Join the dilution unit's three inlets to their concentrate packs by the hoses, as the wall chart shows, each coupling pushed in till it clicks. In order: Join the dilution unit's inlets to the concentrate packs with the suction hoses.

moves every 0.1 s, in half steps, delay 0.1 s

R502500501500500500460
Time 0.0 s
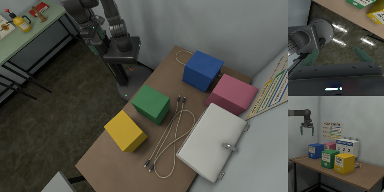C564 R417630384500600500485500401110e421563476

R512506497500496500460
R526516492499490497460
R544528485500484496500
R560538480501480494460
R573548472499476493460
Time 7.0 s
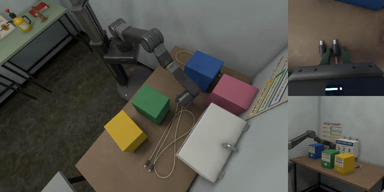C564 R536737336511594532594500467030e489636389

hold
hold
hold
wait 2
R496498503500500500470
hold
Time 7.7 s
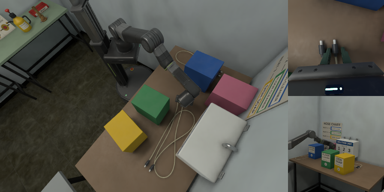C564 R536737336511594532594500467030e489636389

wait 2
R499498502
hold
R499488502
R498468499500504500500
R496448489500512500500
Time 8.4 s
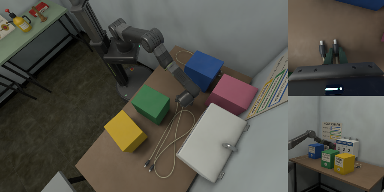C564 R536736336511594532594500467016e489635389

R495432473499524502500
R495430458501538503500
R493436448501548503500
R489446444502554501500
R486450445500556500500
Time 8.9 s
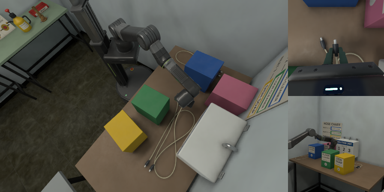C564 R535720327518594528582502442016e484630388

R483452446500556500500
R484454450500556500500
R479458455498556499500
R476460458498556499500
R474458457498558499500
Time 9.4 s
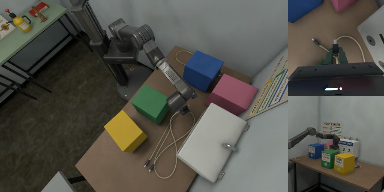C564 R531708313530594516541502409016e477625385

R473460459498558499500
R473458459498556499500
R472460460498556499500
R473462459498556499500
R475464459498554499500
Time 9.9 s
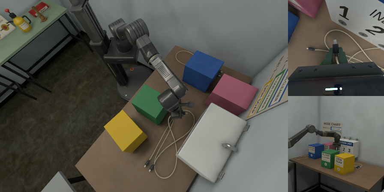C564 R524698301534594497488501401016e471617386

R479468459498552499500
R486478458498548499500
R499490460498538499500
R513506462498526499500
R522514468497516501500
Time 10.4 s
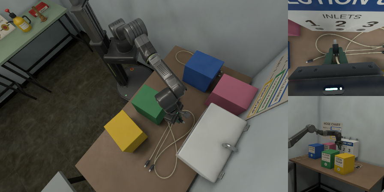C564 R520691289530594481445501416016e470617386

R522518477500508500500
R515512487
hold
R499498502
hold
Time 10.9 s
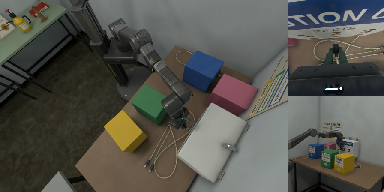C564 R525695283528594479439500421016e474628382

hold
R496514500499502502500
R494530499
R498544499
R501546498
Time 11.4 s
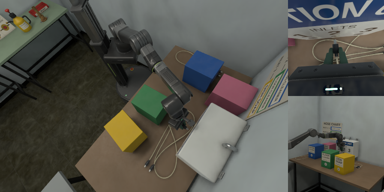C564 R524698282527594478438500421016e475630381

R504544497498502499500
R504536497
R500528500
R500518500
R500506500
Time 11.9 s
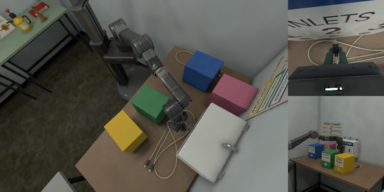C564 R525710281527594478438499422016e476635379

R502500501
R505498498
R510498493
R511498492
R511496492
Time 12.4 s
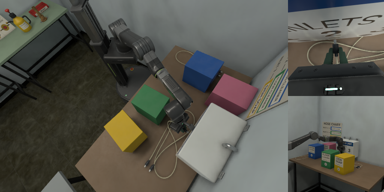C564 R527711280527594478438499422016e477639379

R510496493
R512498493
R513498491
hold
hold
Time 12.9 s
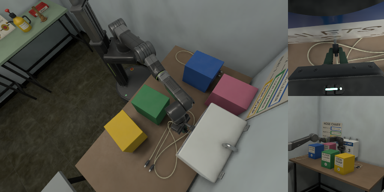C564 R527711279526594479438500421016e478646377

R510500498494500495500
R507502503
R503502508488500501500
R500500509485500508500
R496496509482500514500
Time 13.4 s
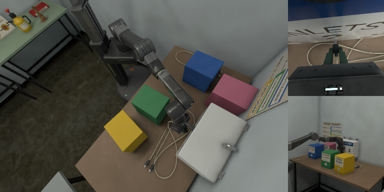C564 R528712280527593475438497422016e478639379

R495496506482500516500
R495496502480500515500
R497496501481502513500
hold
R498496504496500503500
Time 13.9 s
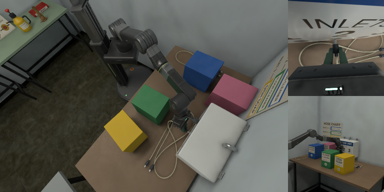C564 R527712280515590459439476424016e481632385

hold
hold
R496496500502500501500
R494498499
R496498500501500503500
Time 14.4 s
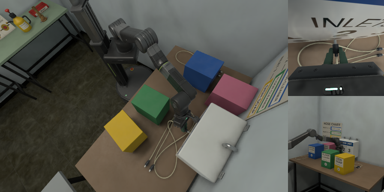C564 R527711280513590458440474424016e481631385

hold
R503496499
R506498496
R509498495
R510498493
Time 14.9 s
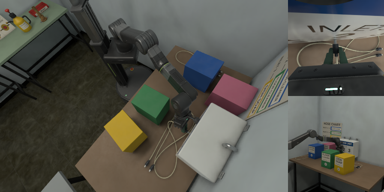C564 R528711279512590459440474424016e482634384

R511498492
R514498489
R514498489
R515498487
R514498489
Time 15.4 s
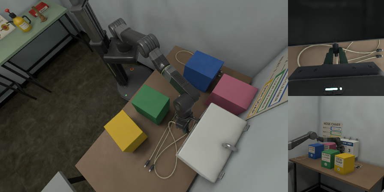C564 R529711278511591460440474424016e483640383

hold
hold
R503498499
R496498503
R494498504
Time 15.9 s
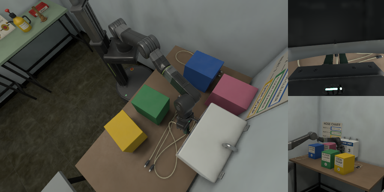C564 R530711278511591460440474424016e484641383

hold
hold
R496498503500500500540
R496498503500500500540
R496498503500500500540
R496498505500500500540
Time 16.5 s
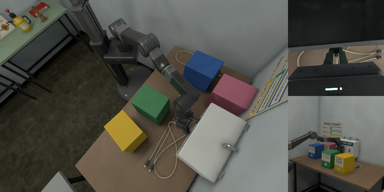C564 R530712278512590459440474424016e483638383

R496496503500500500540
R498496504500500500521
hold
hold
R498494504
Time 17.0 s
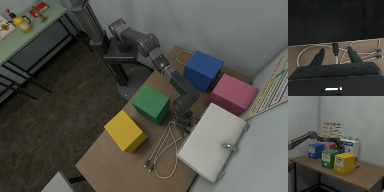C564 R529712278512590459440474424069e483638383

R497480512500498500500
R496464522501494498500
R496456538502484496500
R499458550504474497500
R501472558505462498500
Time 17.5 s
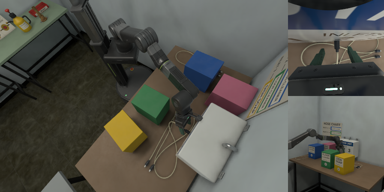C564 R529706282516590460445475421069e481628386

R506488562508452497500
R508498563508448497500
R509500562508446497500
R509504562510446498500
R507506561509448500500
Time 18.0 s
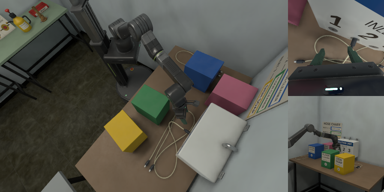C564 R531703298532592476483481403069e476615391

R507506561509448500500
R508504559508446502500
R508506559508446502500
R508508559507446503500
R505508560507446503500
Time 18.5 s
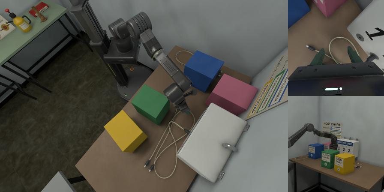C564 R534705314537593501532489406069e475614391

R505508560507448503500
R502510556506448505500
R499512555506446505500
R494512550506446505500
R490514546507450503500
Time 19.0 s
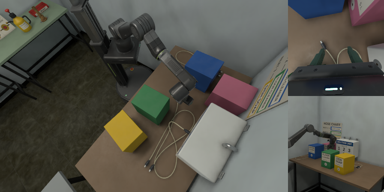C564 R535708329526594523574496433069e479617392

R485524542506454501500
R483532532506460501500
R485540522504472500500
R489546515503484499500
R493540510502492501500
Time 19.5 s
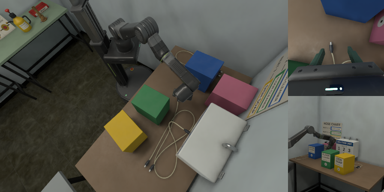C564 R531716338513592536594500467069e483622392

R496528505
hold
R497502501
hold
R499498502
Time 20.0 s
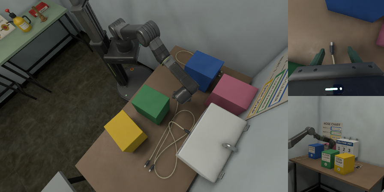C564 R531723339511592538595500470069e484626390

R499500502
R501514503498504499500
R500530504498506499500
R500538504500506500500
R501536503
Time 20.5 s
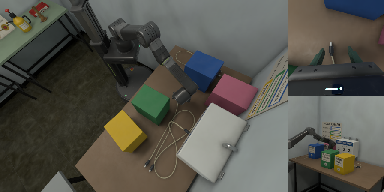C564 R531727339513592537595500468069e485627390

R499528502
R499520502
R499516502
R499514502
R499510502
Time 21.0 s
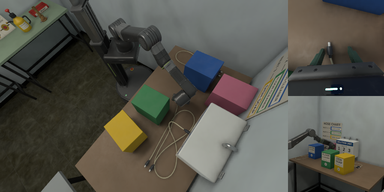C564 R531735339513592537594500467069e486631388

R498508504
R498506504
R499506502
hold
hold
